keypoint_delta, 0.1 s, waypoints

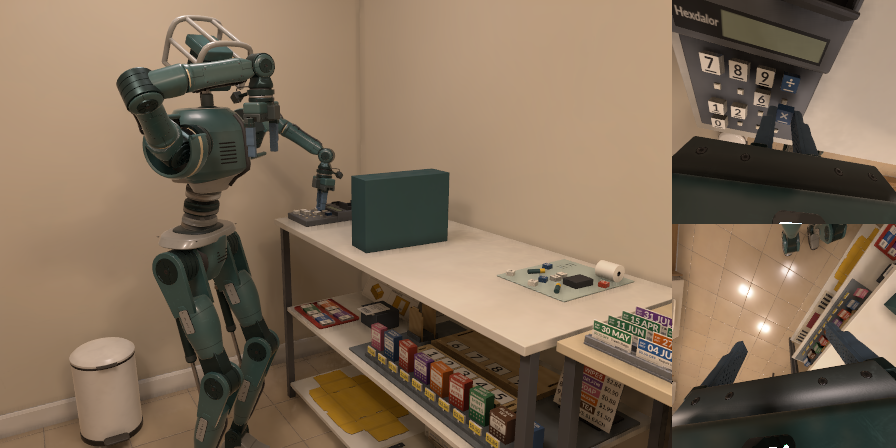R -190 165 1458, 0 100 0, 35 0 94, 110. L -71 492 2252, -14 99 -8, 50 0 -87, 22. Base. Camera 562, 0 24 97, 100 2 0

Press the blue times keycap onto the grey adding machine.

R500500500 L500502500496501509505501493 B499500500
